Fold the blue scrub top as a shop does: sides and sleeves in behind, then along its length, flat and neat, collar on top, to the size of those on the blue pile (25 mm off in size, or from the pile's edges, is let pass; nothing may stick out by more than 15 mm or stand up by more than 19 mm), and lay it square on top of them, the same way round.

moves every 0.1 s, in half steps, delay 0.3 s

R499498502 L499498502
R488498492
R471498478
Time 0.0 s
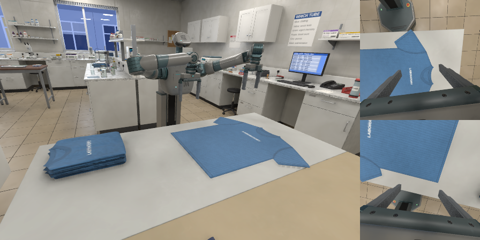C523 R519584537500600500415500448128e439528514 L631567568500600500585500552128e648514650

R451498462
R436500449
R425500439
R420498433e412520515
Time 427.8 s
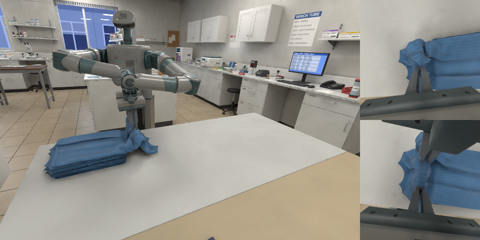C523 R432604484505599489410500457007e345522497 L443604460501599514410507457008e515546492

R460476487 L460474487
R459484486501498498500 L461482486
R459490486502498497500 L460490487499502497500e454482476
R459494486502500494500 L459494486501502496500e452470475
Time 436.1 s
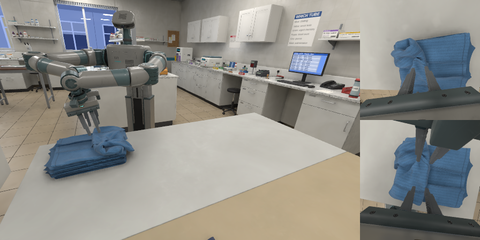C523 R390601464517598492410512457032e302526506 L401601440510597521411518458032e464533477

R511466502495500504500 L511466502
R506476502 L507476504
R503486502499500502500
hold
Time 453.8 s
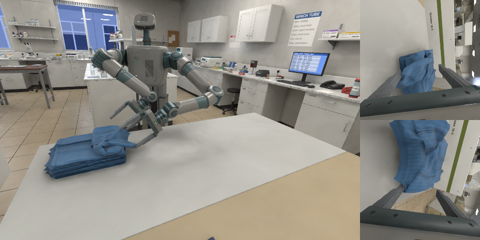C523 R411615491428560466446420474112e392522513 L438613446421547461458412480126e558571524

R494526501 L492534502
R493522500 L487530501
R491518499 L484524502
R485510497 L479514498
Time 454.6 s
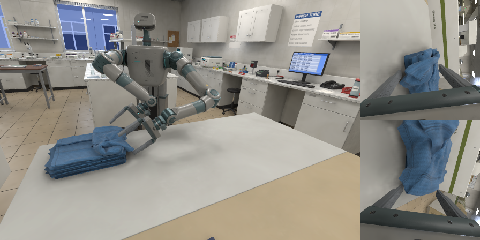C523 R408622490428560466446420474112e392527513 L435622445421547461458412480126e554576524

R488488497 L478490493
R494480501 L485480497
R496476502 L491472499
R499472502 L494466501
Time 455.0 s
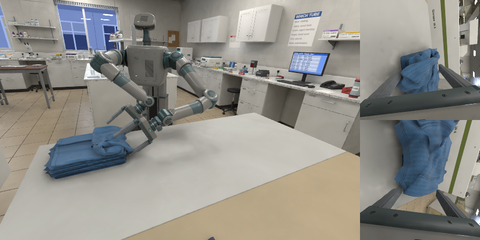C523 R405621489428560466446420474112e389526513 L430621443421547461458412480126e550576521

R497474501 L496464502
R496476499 L498466503
R494478501 L498468503
R494478501 L498472503
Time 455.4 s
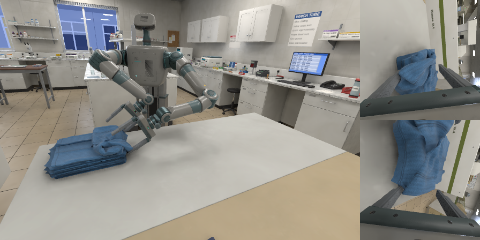C523 R405617489428560466446420474112e388523513 L429617443421547461457412480126e550575520

R494480501 L496474502
R494482501 L497476501
R494484501 L499476502
R494486501 L499480502
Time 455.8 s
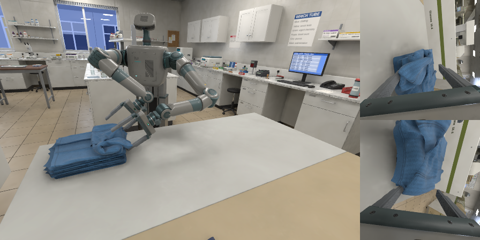C523 R405614488428560466446420474112e387520513 L429613443421547461457412480126e550573520

R496488499 L498482503
L498488503
hold
R498496503
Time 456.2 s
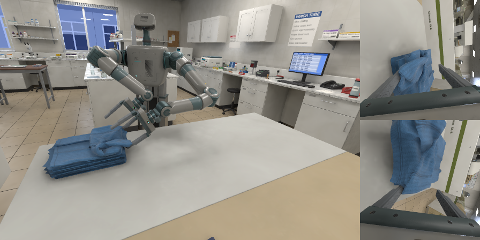C523 R404612488428560466446420474112e386518513 L429610443421547461457412480126e551572520

hold
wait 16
R504504505500500500493 L502504504499500502493
R510510507 L508512506
R513514509500500500493 L513518506500502500493
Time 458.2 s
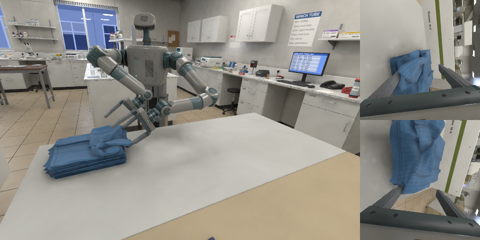C523 R404612488428560466446420474112e386518513 L429609443421547461458412480126e551572519

R515516510 L514520507
R517516511500500500493 L514520507500502500493e507498504
R515516510 L513520509
R512512508500500500493 L510512507500500500493
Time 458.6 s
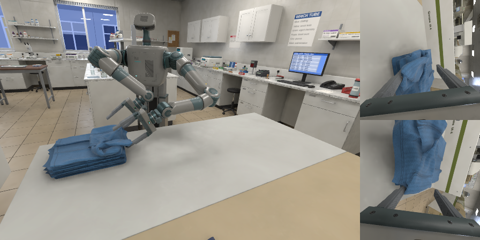C523 R406614489428560466446420474097e388520513 L431611443420547462458412480111e552572521

hold
R501500503498500499493 L499500504500500500493
R498498503
R498498503500500500493 L498498503500500500493
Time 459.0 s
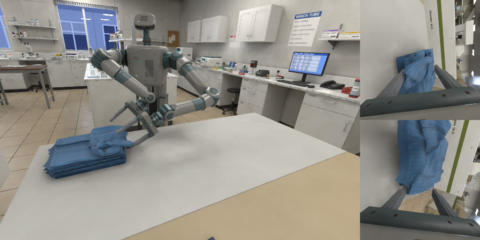C523 R408616490428560466446420474083e390522513 L433614444420546462458411480097e553572522

R498498503500500500500
R499498502500500500493 L498496503500500500493
hold
R499498502500500500496 L498496503500500500493
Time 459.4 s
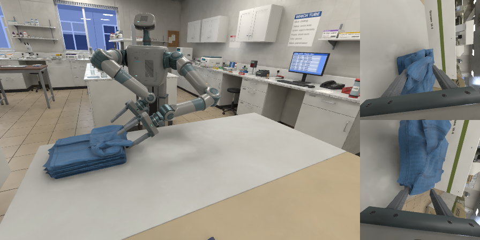C523 R408616490428560466446420474069e391522513 L433614444420546462458411480083e553572522

hold
L498498503500500500493
hold
hold
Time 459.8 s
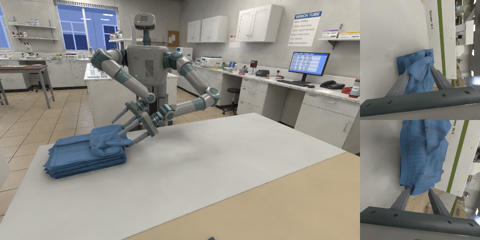C523 R408616490428560466446420474058e391522513 L433614444420546462458411480069e553572522

hold
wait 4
R499500504500500500493 L499498502500500500493
L501500503
R502500504500500500493 L502500504500500500493
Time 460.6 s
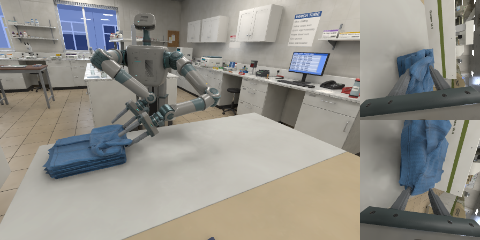C523 R408616490428560466446420474058e391522513 L433614444420546462458411480062e553572522

R502500504 L501502506
R504502505500500500493 L501502506500500500493
R504502505 L501502506
R504502505498500499493 L504502505501500498493
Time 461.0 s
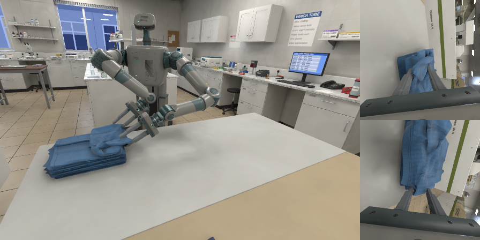C523 R409616490428560466446420474044e391523513 L434615444420546462458411480048e554572522

R504500505
R504500505500500500493 L502500504500500500493
R504500505 L501500506
R502502504500500500493 L503502507500498500493
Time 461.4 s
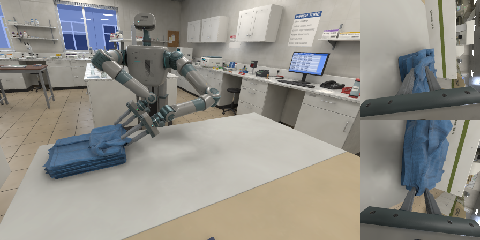C523 R410617491428560466446420474030e392523513 L434616444420547463458412480034e554573522

R502502504 L503502507
R502502504500500500494 L502502504499500497493
R504500505 L502502504498500499500
R502500504500500500497 L502502504500500500495
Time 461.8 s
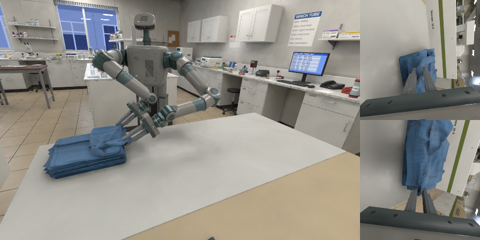C523 R410617491428560466446420474016e393524513 L435616445420547462458412479020e555573523

L499500504500500500500
R498498503498500499497 L499498504500500500497
hold
hold
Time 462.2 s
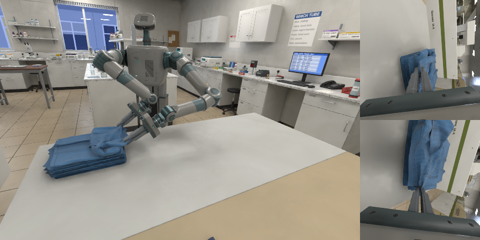C523 R411618491428560466446420474006e393524513 L435617445420547462458412479008e555573523

hold
L499498502500500500497
R499498502500500500504
hold
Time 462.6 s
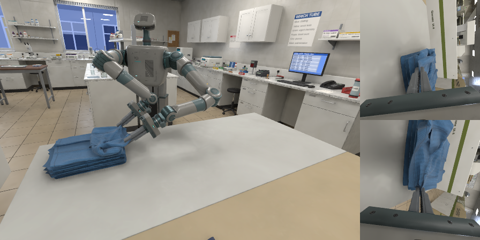C523 R411618491428560466446420474005e393524513 L435617445420547462458412480005e555573523

L498496503500500500504
hold
hold
hold
L498498503
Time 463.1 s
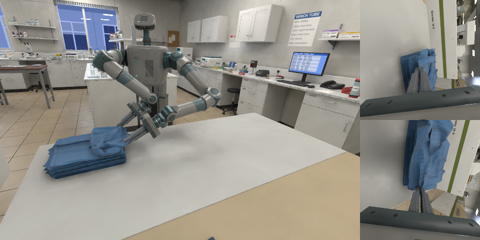C523 R411618491428560466446420474005e393524513 L435617445420547462458412479004e555573523

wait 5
R501494503501500498500 L502494501501500496500
R502490504502500497500 L503490499502500494500
R502486504502500494500 L507486497503500492500
R502484504503500492500 L508484496504500491500
R502482504504500491500 L511482495505500489500
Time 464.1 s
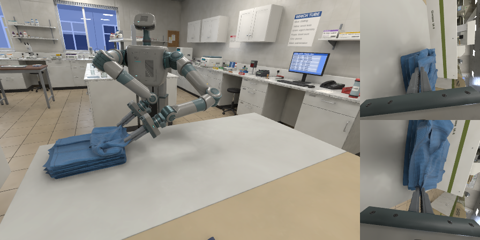C523 R411617491428561466445420474005e393523513 L436616445421548463457412479004e555572523

R503480502504500491500 L509480494503500488500
R502478501505500489500 L509478494505500486500
R501478503505500489500 L509478494505500486500
R501478503505500489500 L507478493506500485500
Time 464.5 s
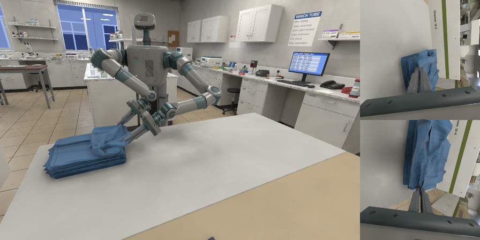C523 R412615492431565467442424472005e390520513 L437614444423553464452415477004e555569521

R501478503506500487500 L507478493507500483500
R499478502506500487500 L504480493508500484500
R499478502506500487500 L503480495508500484500
R497478501506502487500 L501480496507500483500
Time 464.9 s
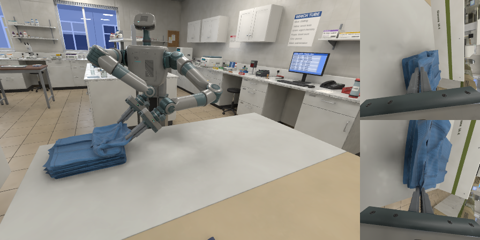C523 R412611492435570469437428470005e385517513 L439611442428560466446420475004e554565518

R494478501506500487500 L499480497508500481500
R489478498507500486500 L493480496508500481500
R485478494507500486500 L487480494508498481500
R480480491507502486500 L481480492508500481500
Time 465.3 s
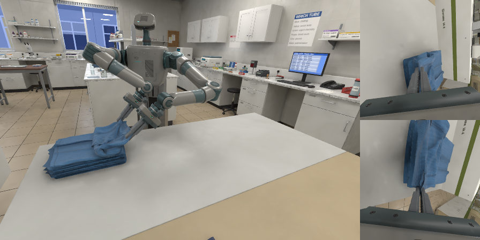C523 R412608491441575472432434468005e379513513 L439608441434568468439426471004e552560514

R478480490507500486500 L476480489508500481500
R473482489507500486500 L474482485509500480500
R472480488506500485500 L472482484509500480500
R470482487506500485500 L469482481508498481500
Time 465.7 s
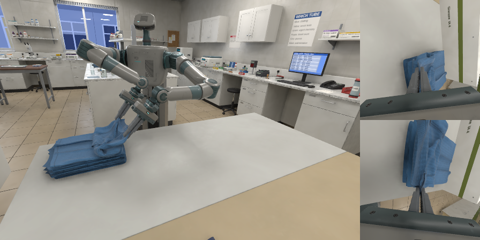C523 R409605490447581475427441465005e371510513 L437605439441576472432434468004e546555509

R469484486506500485500 L466484482508500481500
R470488487507500486500 L465486484508500481500
R472488488507500486500 L468486483508500481500
R473490489507500486500 L470488484508498481500
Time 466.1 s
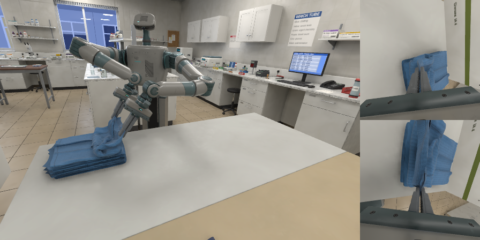C523 R405602487454586478422449463005e360508515 L432603436449583476425444465004e536551502

R475490490506500487500 L471490485508498481500
R475490490506500487500 L471490485507500483500
R475492490505500486500 L472490488507500483500
R475492490505500486500 L473490486506500485500
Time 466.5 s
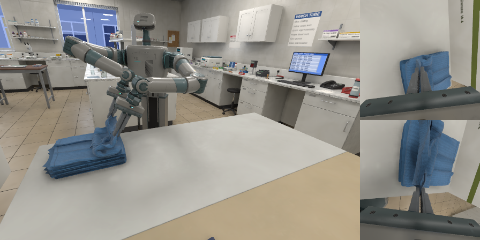C523 R401601485461590481419457461005e351507517 L427601433458588480420453462004e524546497

R475494490506500487500 L473492489506500485500
R477494491506500487500 L473492489506500485500
R477494491506500487500 L475492490506500485500
R478494493506500487500 L475492490505500486500
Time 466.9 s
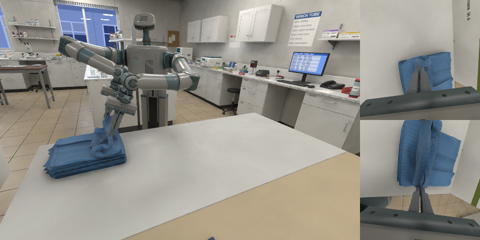C523 R397600483468593484416464460005e343507519 L423600430466593483416462460004e513542494

R480494494505500489500 L477492491505500486500
R480496494504500491500 L478494493505500489500
R483496493504500491500 L480496494505500489500
R483498493504502491500 L483496493504500491500
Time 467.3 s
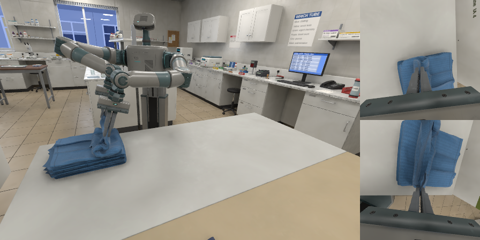C523 R393599481474596488414471459005e336508522 L419599429473595487414470459004e503538492

R486498495506500492500 L482494495504500491500
R486498495504500493500 L483496496503500492500
R488496497503500495500 L487496498503498492500
hold
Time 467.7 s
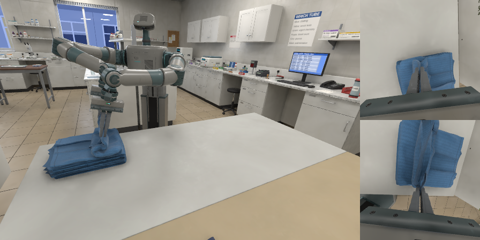C523 R390599480479597490412477458005e332509523 L416599427478597490412476459004e493536492

L497496501
hold
hold
hold
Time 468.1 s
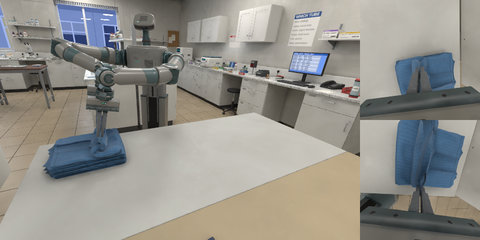C523 R389599479481598491412479458005e330509524 L414599426482598491412480458004e488535492

hold
hold
L504498501
hold
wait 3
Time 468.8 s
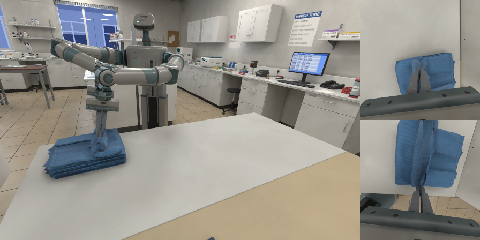C523 R389599479481598491412479458005e330509524 L414599426482598491412480458004e488535492

R502498504
hold
hold
hold
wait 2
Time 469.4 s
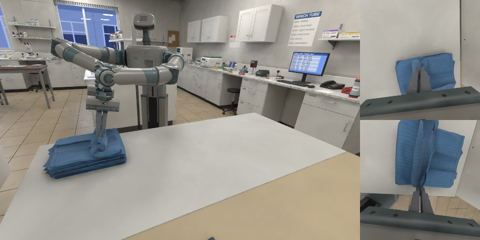C523 R389599479481598491412479458005e330509524 L414599426482598491412480458004e488535492

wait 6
L502498504
hold
R503498502 L504498505 B501499500
R505498503 L505498506
R507498504 L507498504 B501498500
R507498507 L508498506 B502497500
R509498508 L510496507 B503496500
R510498507 L510498510 B503496500
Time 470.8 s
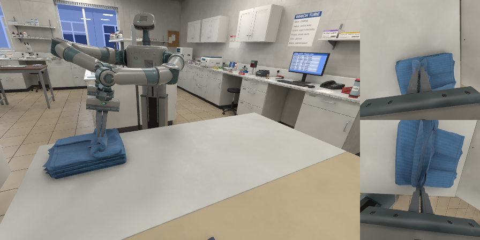C523 R389599479481598491412479458005e330509524 L414599426482598491412480458004e489535492

R513500506 L513498509 B503496500
R515498510 L518498510 B503495500
R518498512 L518496510 B504494500
R518498512 L518498512 B505493500
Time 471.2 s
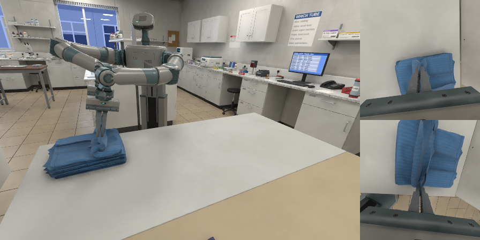C523 R389599479481598491412479458005e329509522 L414599426482598491412480458004e489535491

R519498511 L518498512 B505493500
R519498511 L521500512 B505493500
R523498513 L524498514 B505492500
R526496515 L526496515 B506491500
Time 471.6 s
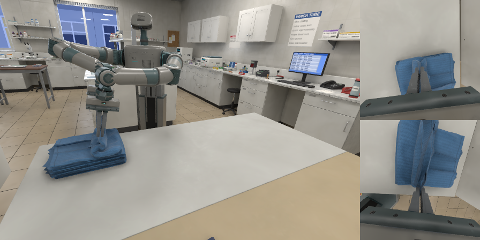C523 R389599479481598491412479458005e328509520 L414599426482598491412479458004e490535489

R526498515 L526498515 B506491500
R528498516 L526498515 B507491500
R528500516 L529500515 B507490500
R531498519 L532498517 B508489500
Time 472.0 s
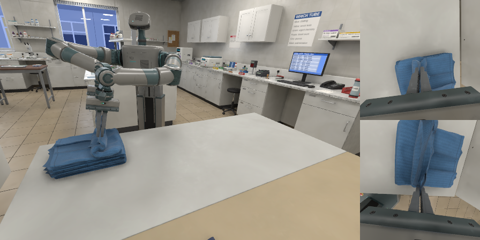C523 R389599479481598491412479458005e326509517 L414599426482598490412479458004e491536488

R531498519 L531498519 B508489500
R531498519 L533496520 B508489500
R534498518 L534498518 B508489499
R535498519 L535498519 B508488499
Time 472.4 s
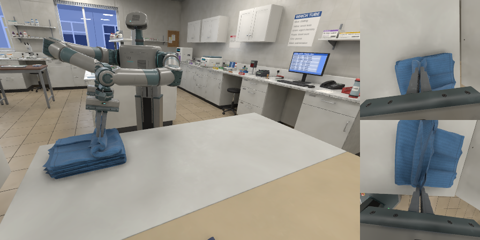C523 R388599479481598491412479458005e325509514 L414599426482598491412479458004e493536486

R537498520 L535498519 B509487500
R535498519 L537498520 B509487501
R537498520 L537496520 B509487500
R539500521 L539498521 B509487499
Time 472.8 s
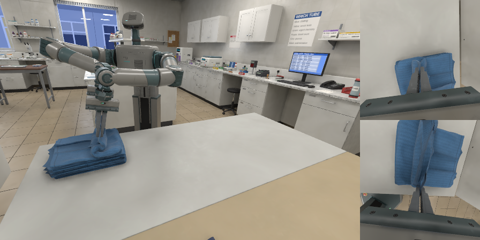C523 R388599479481598491412479458005e323509510 L413599426482598491412479458004e494537484

R538498523 L539496521 B510486500
R538498523 L539498521 B510486500
R539498521 L540498520e535498509 B510486500
R540498523 L540498523e537498510 B510486500
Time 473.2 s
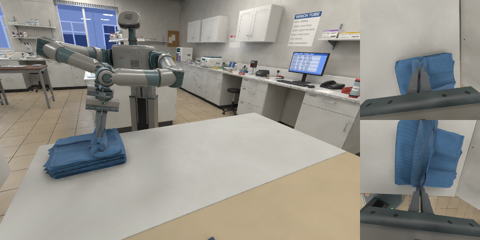C523 R388599479481598491412479458005e322509505 L414599426482598490412479458004e495537483

R542498524 L542496524e538496511 B510486500
R542498524 L542498524 B510486500
R542498524 L542498524 B510485500
R540498523 L542498524501502498500 B510485500
